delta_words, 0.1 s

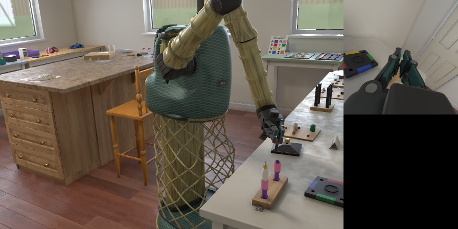R 351 483 1154, -8 6 -100, -99 -12 7, 9. Base. Camera 655, -2 32 95, 100 5 0

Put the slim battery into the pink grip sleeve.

R left 8 down 2 near 27 tipnear 3 tipright 6 close 9 B500500500
